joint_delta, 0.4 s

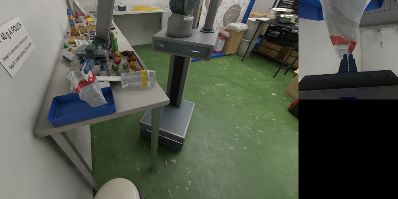R joints 24 57 -15 110 125 88 -161, 634 -189 988, 92 38 -7, -38 92 0, 2. Torso joints 600. Base. Camera 938 211 1236, -68 -31 -66, -42 91 0

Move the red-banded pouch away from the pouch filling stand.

R504529505488506508486502 B500500500
